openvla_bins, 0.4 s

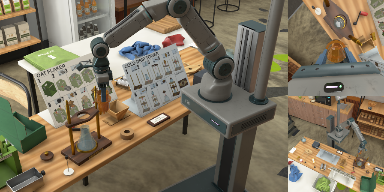R -179 -3 1566, -1 85 52, -24 -50 83, 55. Base. Camera 1119, 0 -85 -52

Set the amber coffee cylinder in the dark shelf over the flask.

72 118 123 129 129 128 104 128 128 128
